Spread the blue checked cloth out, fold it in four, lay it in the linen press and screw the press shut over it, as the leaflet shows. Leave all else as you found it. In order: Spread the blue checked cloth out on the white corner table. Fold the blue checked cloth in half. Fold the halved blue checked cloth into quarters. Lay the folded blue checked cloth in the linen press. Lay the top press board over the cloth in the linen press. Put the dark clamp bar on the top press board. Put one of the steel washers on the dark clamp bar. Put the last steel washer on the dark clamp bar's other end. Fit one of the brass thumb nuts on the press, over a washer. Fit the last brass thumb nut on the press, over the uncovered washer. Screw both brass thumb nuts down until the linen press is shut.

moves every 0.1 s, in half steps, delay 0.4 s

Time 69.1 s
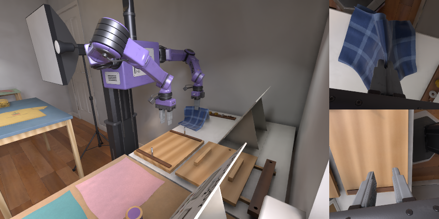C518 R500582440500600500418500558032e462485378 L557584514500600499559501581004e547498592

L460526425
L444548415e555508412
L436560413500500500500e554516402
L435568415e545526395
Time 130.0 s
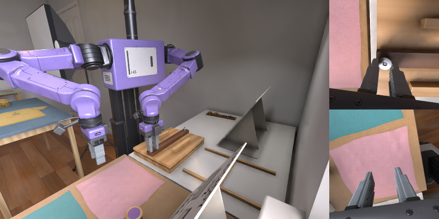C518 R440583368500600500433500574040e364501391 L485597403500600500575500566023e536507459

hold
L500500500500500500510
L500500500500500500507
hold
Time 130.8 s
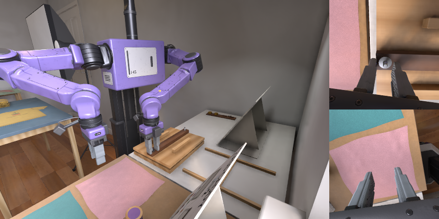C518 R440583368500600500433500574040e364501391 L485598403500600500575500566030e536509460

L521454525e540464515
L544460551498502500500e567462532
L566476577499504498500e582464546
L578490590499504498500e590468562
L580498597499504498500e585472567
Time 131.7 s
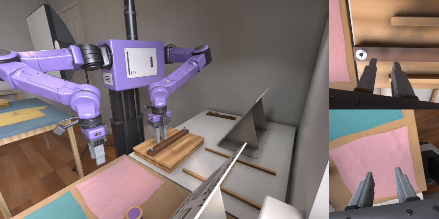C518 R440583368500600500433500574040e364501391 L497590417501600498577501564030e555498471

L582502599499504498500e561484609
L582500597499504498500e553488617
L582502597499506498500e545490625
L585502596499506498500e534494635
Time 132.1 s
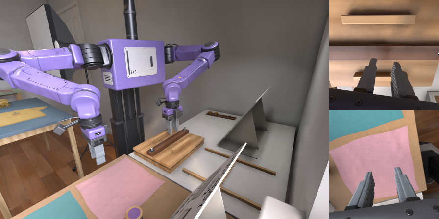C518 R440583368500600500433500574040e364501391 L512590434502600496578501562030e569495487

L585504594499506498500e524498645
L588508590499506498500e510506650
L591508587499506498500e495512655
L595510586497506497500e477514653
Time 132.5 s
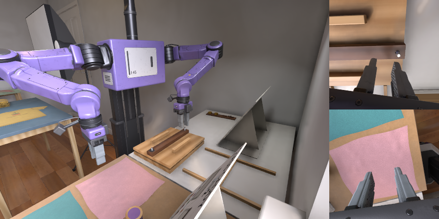C518 R440583368500600500433500574040e364500391 L528590452503600494580502560030e578492511

L596514582497506497500e464518654
L598514580495508495500e448528646
L598514580497508495500e436536637
L598516580497508495500
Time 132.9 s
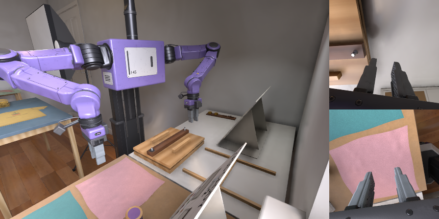C518 R440583368500600500433500574040e364501391 L544591468503600491583502556030e578494540

L598514580497508497500
L598514580495506497500
L598514580495506495500
L599514578497506495500
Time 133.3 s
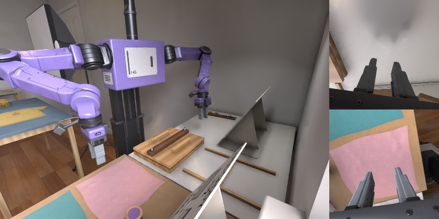C518 R440583368500600500433500574040e364501391 L562593483505599488585502552030e567500566

L599512578497508495500
L599512576497508497500
L597512578495508497500
L597512576495508497500
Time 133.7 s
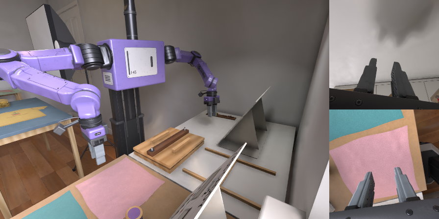C518 R440583368500600500433500574040e364501391 L580596498506599484588503548030e554506579

L595512577495508495500
L590512572497506495500e505506495
L581510566497506497500e510510490
L562508549497504497500e510506490
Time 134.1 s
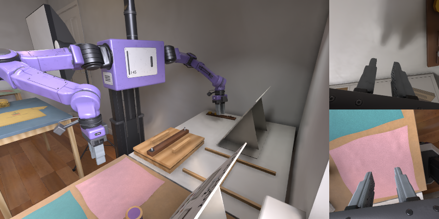C518 R440583368500600500433500574040e364501391 L599598512506598481590503544030e549507583

L542504532499504498500
L521502517
hold
hold
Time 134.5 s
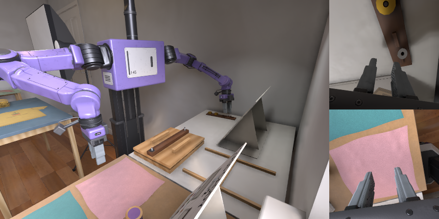C518 R440583368500600500433500574040e364501391 L615600525507597478592502540030e551509581

hold
L498518500
L500534498
L500542498
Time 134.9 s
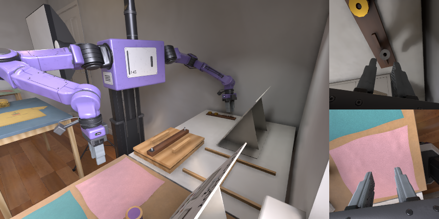C518 R440583368500600500433500574040e364501391 L619601528508597477592502538030e552508581

L503538497
L501530496
L501520496
L500510498
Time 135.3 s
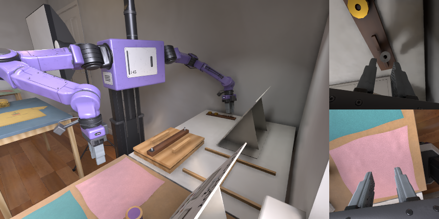C518 R440583368500600500433500574040e364501391 L619604528508597477592502538030e555507578

hold
hold
hold
L500500500500500500470
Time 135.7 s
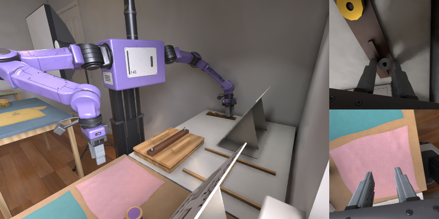C518 R440583368500600500433500574040e364501391 L619610527508597477592502538030e558505575

hold
hold
hold
hold
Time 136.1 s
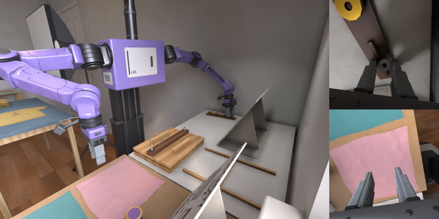C518 R440583368500600500433500574040e364501391 L619610527508597477592502539022e559505575

hold
L500494498
L500482498
L500472500
L500468502
L498474501
hold
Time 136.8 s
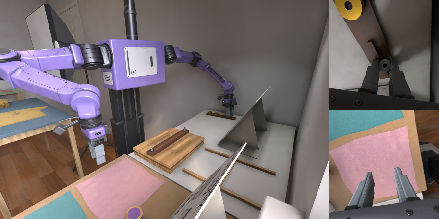C518 R440583368500600500433500574040e364501391 L619609527508597477592502538022e558506576

L500496500
hold
hold
hold
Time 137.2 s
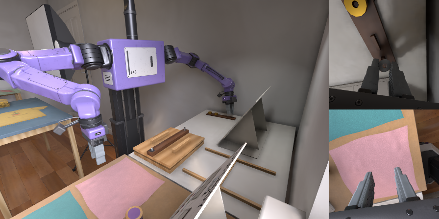C518 R440583368500600500433500574040e364501391 L619604527508597477592501539022e554507579

L484496488502496500500
L467490474504490501500
L443484454505484503500
L428478440507478506500
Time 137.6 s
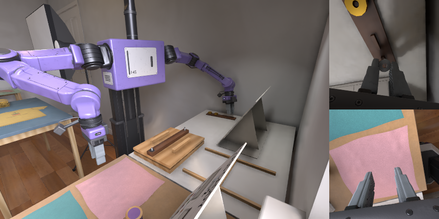C518 R440583368500600500433500574040e364501391 L619604527508597477592502539022e554507579

L415476431509476506500
L412474428511474507500
L410476426511474507500
L410476426511472507500
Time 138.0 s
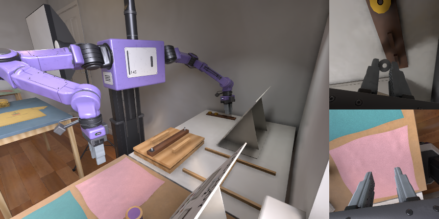C518 R440583368500600500433500574040e364501391 L610602520508598481588502547022e552507581

L408478425511472507500
L408478425511472507500
L406482425513474507500
L406482425513474507500
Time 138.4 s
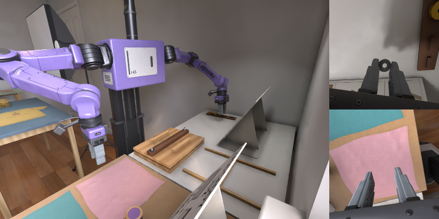C518 R440583368500600500433500574040e364501391 L594597506507599490579501561022e555505579

L406484425511472507500
L408484425511472507500
L406488425511472507500
L406490425511472507500
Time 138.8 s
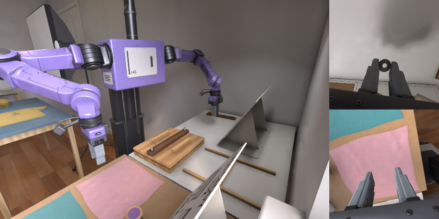C518 R440583368500600500433500574040e364501391 L576593492505600499568498574022e565500568

L406492425508472508500
L407492423508472508500
L405494423511472507500e511486365
L407496423511472507500
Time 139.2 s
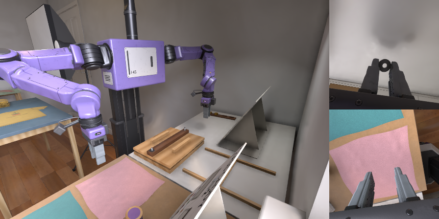C518 R440583368500600500433500574040e364501391 L559591479501600507553494584022e576493545

L414498429509474506500
L425498435507476506500e484500402
L445498452505482505500e486504435
L464498469
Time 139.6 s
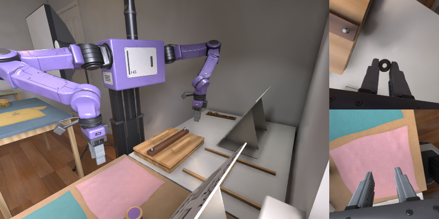C518 R440583368500600500433500574040e364501391 L541590465496599514538489592022e578490519

L485498486500494502500
hold
hold
hold
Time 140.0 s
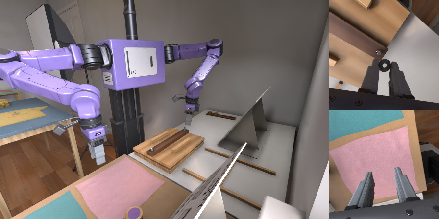C518 R440583368500600500433500574040e364501391 L530590455491598517528486595022e576490504

hold
L500502500
L498504500
L498508501
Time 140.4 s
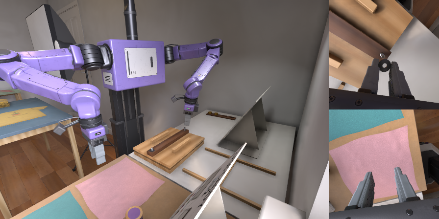C518 R440583368500600500433500574040e364501391 L529589455491598517526486595022e575490503

L496512501
L496512501
L496512501
L496512501
L496512501
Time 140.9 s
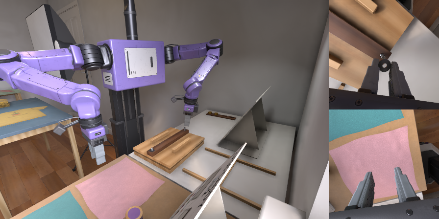C518 R440583368500600500433500574040e364501391 L529591455491598517526486595022e575491502

L496512501
L496512501
L498512501
L500512500
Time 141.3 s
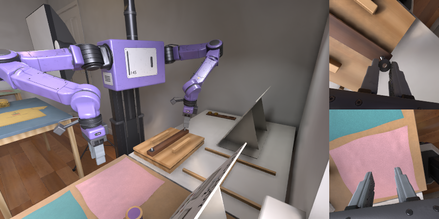C518 R440583368500600500433500574040e364501391 L528593455491598517526486595022e575492501

L500514500
L500514502e500512498
Re500496498 L500512502e500514500
L500500500e500496500
